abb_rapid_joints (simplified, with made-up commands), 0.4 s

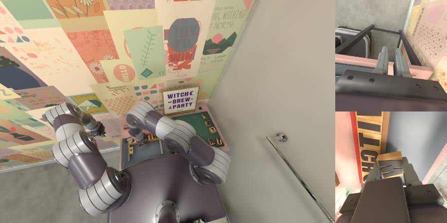R joints -47 62 12 89 -1 17 118, 342 115 70, 0 -1 -100, -94 -35 0, 49. L joints 28 64 13 76 0 27 -119, 469 407 84, 0 0 -100, 100 0 0, 17. Torso joints 886. Base. Head -12 54. Camera 15 -11 901, 57 -12 -81, -20 -98 0
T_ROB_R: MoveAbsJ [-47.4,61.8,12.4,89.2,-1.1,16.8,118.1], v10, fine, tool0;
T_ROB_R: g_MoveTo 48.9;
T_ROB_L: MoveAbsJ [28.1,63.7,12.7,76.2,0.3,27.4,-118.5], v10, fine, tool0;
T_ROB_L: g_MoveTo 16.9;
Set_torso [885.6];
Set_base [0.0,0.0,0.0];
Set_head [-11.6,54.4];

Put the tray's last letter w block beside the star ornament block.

T_ROB_R: MoveAbsJ [-53.4,64.7,10.4,83.8,1.1,21.0,142.1], v150, fine, tool0;
T_ROB_R: g_MoveTo 39.0;
T_ROB_L: MoveAbsJ [28.0,63.7,12.6,76.2,0.2,27.4,-118.4], v10, fine, tool0;
